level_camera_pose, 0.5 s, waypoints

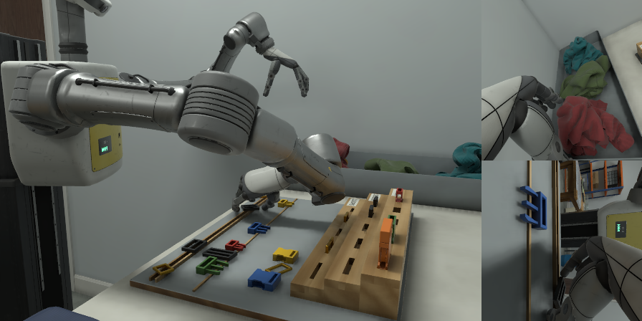R 25 303 939, -18 71 68, -98 -5 -20, 35, tips 13 15 134, 16 86 135, 7 47 80, -11 44 71. L 142 35 1308, 0 100 0, -100 0 3, 104, tips 9 10 133, 25 -112 135, 6 -113 135, -11 -113 131. Base. Camera 329, 0 19 98, 100 0 0
R506576485482571568402495480035t500500500i500500500m500500500r500500500 L536509577500600500400500503104t500500500i500500500m500500500r500500500 B500500500

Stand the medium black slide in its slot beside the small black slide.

R506576485482571568402495480028t500504500i500491500r500500499
